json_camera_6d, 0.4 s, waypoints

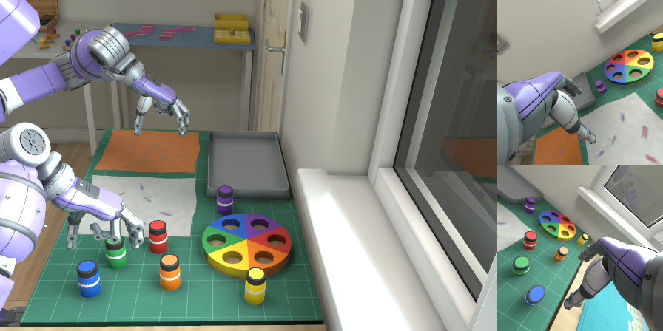R -255 134 861, -5 86 50, 98 -4 17, 90, tips 15 -7 124, 23 96 126, 6 101 125, -10 40 66. L -209 -84 1166, -5 86 50, -99 3 -15, 90, tips 15 7 124, 24 -96 126, 6 -101 125, -10 -40 66. Base. Camera 722, 5 -86 -50
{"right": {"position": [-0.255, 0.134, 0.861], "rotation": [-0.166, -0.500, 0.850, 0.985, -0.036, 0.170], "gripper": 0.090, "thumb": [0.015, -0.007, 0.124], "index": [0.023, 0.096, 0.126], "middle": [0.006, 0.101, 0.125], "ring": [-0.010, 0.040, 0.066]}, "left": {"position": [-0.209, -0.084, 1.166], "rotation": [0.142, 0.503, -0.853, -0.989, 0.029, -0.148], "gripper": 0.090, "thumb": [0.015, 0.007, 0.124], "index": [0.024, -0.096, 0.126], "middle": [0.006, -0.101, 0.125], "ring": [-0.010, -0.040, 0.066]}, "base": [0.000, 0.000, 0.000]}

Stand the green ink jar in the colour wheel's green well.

{"right": {"position": [-0.256, 0.131, 0.906], "rotation": [-0.308, -0.488, 0.817, 0.950, -0.109, 0.292], "gripper": 0.054, "thumb": [0.015, 0.014, 0.124], "index": [0.023, 0.078, 0.125], "middle": [0.006, 0.081, 0.125], "ring": [-0.010, 0.040, 0.066]}, "left": {"position": [-0.161, -0.051, 1.174], "rotation": [0.077, 0.499, -0.863, -0.997, 0.033, -0.069], "gripper": 0.053, "thumb": [0.015, -0.014, 0.124], "index": [0.024, -0.078, 0.125], "middle": [0.006, -0.081, 0.125], "ring": [-0.010, -0.041, 0.066]}, "base": [0.000, 0.000, 0.000]}
